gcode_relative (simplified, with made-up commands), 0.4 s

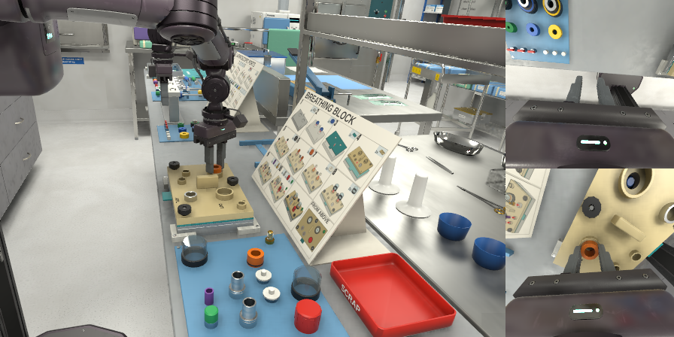R 471 49 927, 0 0 -100, -81 -59 0, 30. L 368 389 1021, 0 0 -100, 0 -100 0, 27. Base. Camera 297 -837 1321, 27 87 -40, 96 -28 6

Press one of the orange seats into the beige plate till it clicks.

T1 G91 G1 X-0.5 Y-0.4 Z-0.1 A0.0 B0.0 C0.0 S40.3
